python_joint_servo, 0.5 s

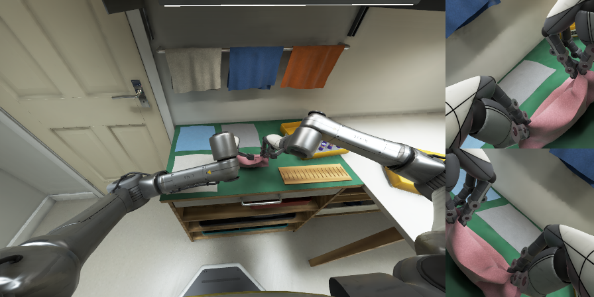R joints 40 67 -41 120 -135 64 -130, 572 -227 60, 11 4 -99, 97 20 12, 0, tips 19 50 132, 28 58 137, 6 65 133, -11 56 132. L joints 49 17 -62 114 13 -94 68, 573 -82 62, 11 -4 -99, -96 26 -12, 0, tips 18 -47 134, 27 -57 137, 6 -61 132, -11 -55 132. Torso joints 663. Base. Head -4 45. Camera 136 -7 563, 70 -4 -71, -6 -100 0
right.servo_j([0.706, 1.167, -0.724, 2.091, -2.351, 1.115, -2.277])
right.gripper.move(0.000)
right.move_thumb(0.019, 0.050, 0.132)
right.move_index(0.028, 0.058, 0.137)
right.move_middle(0.006, 0.065, 0.133)
right.move_ring(-0.011, 0.056, 0.132)
left.servo_j([0.861, 0.296, -1.091, 1.994, 0.220, -1.647, 1.187])
left.gripper.move(0.000)
left.move_thumb(0.018, -0.047, 0.134)
left.move_index(0.027, -0.057, 0.137)
left.move_middle(0.006, -0.061, 0.132)
left.move_ring(-0.011, -0.055, 0.132)
torso.move(0.663)
base.move(0.000, 0.000, 0.000)
head.move(-0.064, 0.792)

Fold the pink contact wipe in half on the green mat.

right.servo_j([0.588, 1.185, -0.694, 2.234, -2.534, 1.112, -2.176])
right.move_thumb(0.021, 0.076, 0.118)
right.move_index(0.019, 0.033, 0.125)
right.move_middle(0.006, 0.064, 0.132)
left.servo_j([0.801, 0.300, -1.193, 2.062, 0.054, -1.663, 1.237])
left.move_thumb(0.022, -0.078, 0.117)
left.move_index(0.019, -0.033, 0.125)
left.move_middle(0.006, -0.061, 0.131)
